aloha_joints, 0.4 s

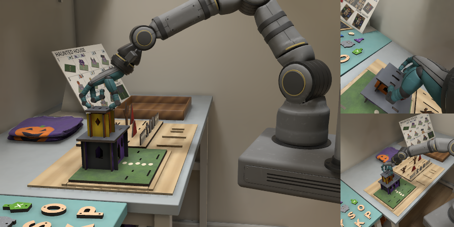R joints 22 31 52 98 -25 25 25, 533 226 171, -10 27 -96, 96 29 -2, 32, tips 13 9 93, 13 69 92, 5 38 52. Torso joints 520. Base. Camera -94 1107 415, 42 -88 -23, -90 -43 -1
[0.387, 0.533, 0.900, 1.706, -0.435, 0.444, 0.436, 0.40, 0.013, 0.009, 0.093, 0.013, 0.069, 0.092, 0.005, 0.038, 0.052, 0.520, 0.000, 0.000, 0.000]

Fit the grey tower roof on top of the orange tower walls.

[0.328, 0.513, 0.849, 1.701, -0.473, 0.459, 0.474, 0.22, 0.013, 0.026, 0.089, 0.015, 0.053, 0.087, 0.005, 0.038, 0.052, 0.520, 0.000, 0.000, 0.000]
